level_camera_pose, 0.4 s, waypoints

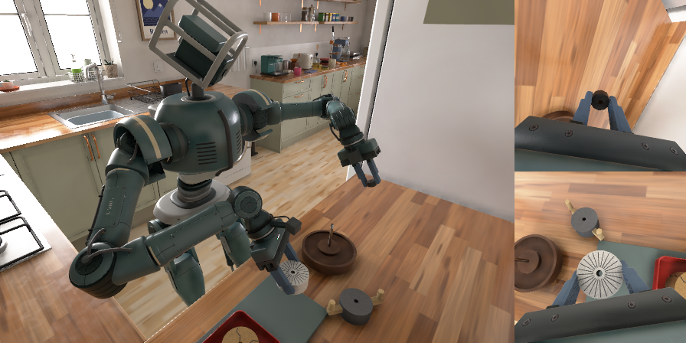R 82 512 464, 51 84 -17, -32 0 -95, 66. L 351 435 764, 45 83 -32, 68 -55 -48, 29. Base. Camera 596, 0 47 88, 100 0 0
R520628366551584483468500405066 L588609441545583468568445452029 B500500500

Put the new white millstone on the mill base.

R541611391551584482468500405056 L588609441545583468568445452000
